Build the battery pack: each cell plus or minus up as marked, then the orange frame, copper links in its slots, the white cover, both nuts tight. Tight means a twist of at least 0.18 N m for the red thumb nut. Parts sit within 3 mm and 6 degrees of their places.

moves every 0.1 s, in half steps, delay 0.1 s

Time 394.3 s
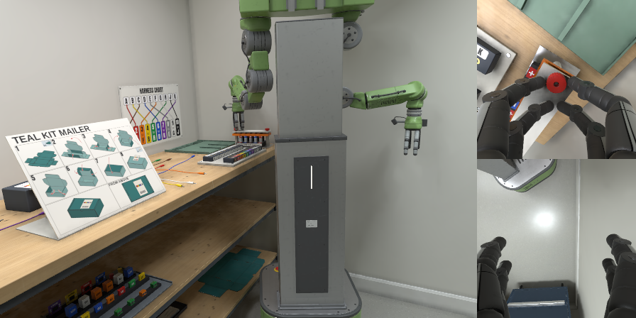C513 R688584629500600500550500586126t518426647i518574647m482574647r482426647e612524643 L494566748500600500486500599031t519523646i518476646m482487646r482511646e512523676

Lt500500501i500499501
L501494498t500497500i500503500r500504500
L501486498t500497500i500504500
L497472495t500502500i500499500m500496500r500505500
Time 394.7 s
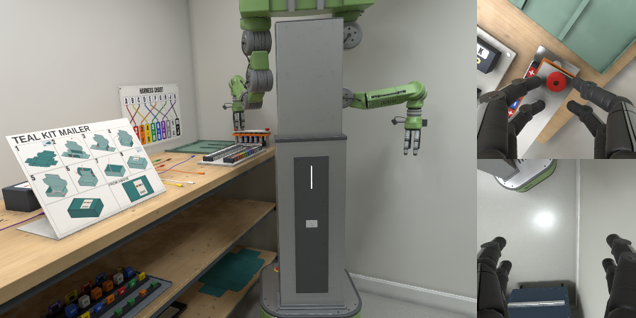C513 R688584629500600500550500586126t518426647i518574647m482574647r482426647e612524643 L494565748500600500486500599035t519525646i518474646m482477647r482523647e512522676

L491454494i500498500m500496500
L482438489t500505500i500495500m500494500r500506500
L474428483t500504500i500495500m500494500r500505500
L467426477t500504500m500495500r500505500
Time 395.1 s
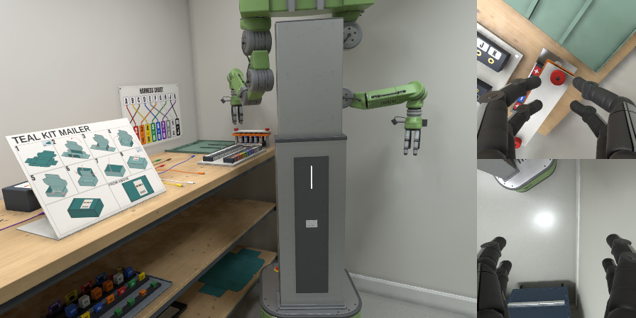C513 R688584629500600500550500586126t518426647i518574647m482574647r482426647e612524643 L491555747500600500486500599042t519529647i518471646m482472647r482528647e511518677

L465428476t500503500i500497500m500496500r500504500
L468438479i500498500
L479456486
Re500502500 L489476493t500501500e498464493
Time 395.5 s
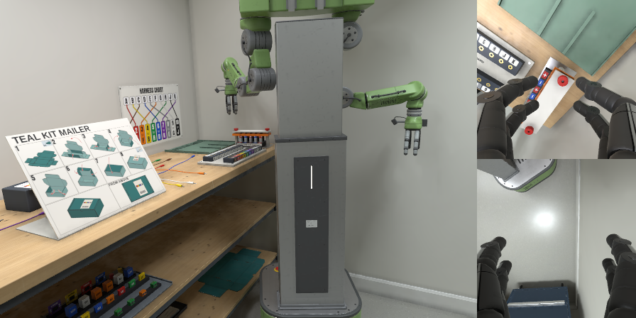C513 R687584629500600500550500586126t518426647i518574647m482574647r482426647e612524643 L484540742500600500486500599049t519532646i518468646m482467647r482533647e508505675

hold
L499498498
hold
hold
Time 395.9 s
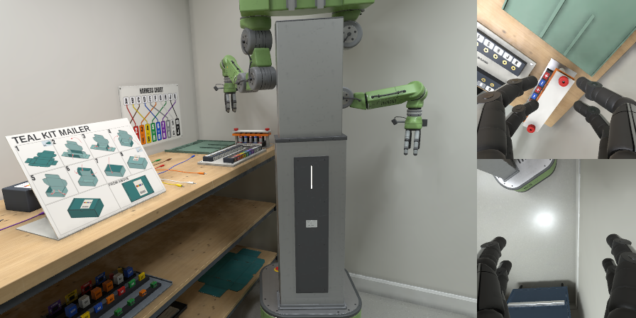C513 R688584629500600500550500586126t518426647i518574647m482574647r482426647e612524643 L483539742500600500486500599049t519533646i518467646m482467647r482533647e509502675

hold
hold
hold
hold
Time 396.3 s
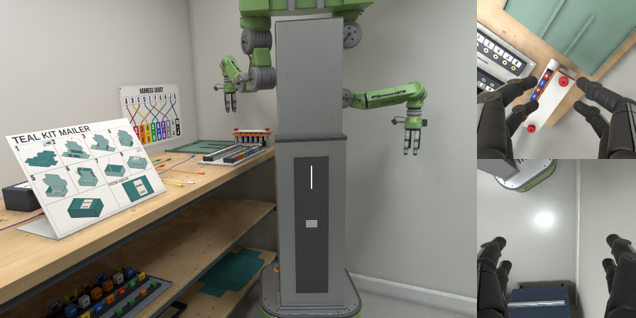C513 R687584629500600500550500586126t518426647i518574647m482574647r482426647e612524643 L483539742500600500486500599049t519533646i518467646m482467647r482533647e509502675

hold
hold
hold
hold
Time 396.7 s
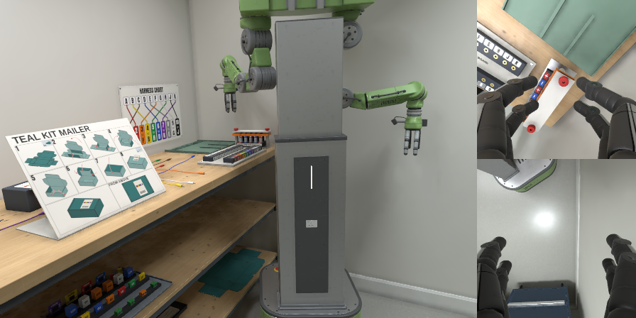C513 R688584629500600500550500586126t518426647i518574647m482574647r482426647e612524643 L483539742500600500486500599049t519533646i518467646m482467647r482533647e509502675

done
